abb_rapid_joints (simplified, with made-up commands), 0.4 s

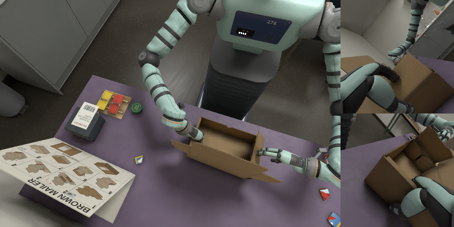R joints 54 41 -42 89 105 -85 -17, 512 -110 14, 0 -7 -100, 9 99 -7, 3, tips 11 32 103, 19 47 103, 3 48 103. L joints 43 38 -10 80 139 -100 -37, 523 161 113, -1 -54 -84, 1 84 -54, 59, tips 13 -3 105, 18 -74 105, 4 -76 105. Torso joints 211. Base. Camera 768 -76 850, -36 -19 -91, -34 94 -6
T_ROB_R: MoveAbsJ [54.2,41.1,-42.4,89.0,104.8,-84.7,-17.4], v10, fine, tool0;
T_ROB_R: g_MoveTo 3.3;
T_ROB_R: Set_thumb [10.9,31.7,102.7];
T_ROB_R: Set_index [19.0,46.9,103.3];
T_ROB_R: Set_middle [3.0,48.3,103.2];
T_ROB_L: MoveAbsJ [43.5,38.0,-10.4,80.2,139.3,-100.2,-37.4], v10, fine, tool0;
T_ROB_L: g_MoveTo 59.5;
T_ROB_L: Set_thumb [13.2,-3.0,104.7];
T_ROB_L: Set_index [17.7,-74.1,105.3];
T_ROB_L: Set_middle [3.6,-75.9,105.1];
Set_torso [210.7];
Set_base [0.0,0.0,0.0];

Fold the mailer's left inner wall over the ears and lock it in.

T_ROB_R: MoveAbsJ [53.9,40.8,-42.5,88.4,104.4,-84.5,-18.1], v10, fine, tool0;
T_ROB_R: g_MoveTo 0.0;
T_ROB_R: Set_thumb [14.4,61.2,85.9];
T_ROB_R: Set_index [17.3,35.0,98.3];
T_ROB_R: Set_middle [3.8,41.0,99.7];
T_ROB_L: MoveAbsJ [43.6,33.0,-13.5,81.7,131.0,-95.3,-37.8], v150, fine, tool0;
T_ROB_L: g_MoveTo 60.5;
T_ROB_L: Set_thumb [13.1,-3.3,104.7];
T_ROB_L: Set_index [17.9,-75.8,105.6];
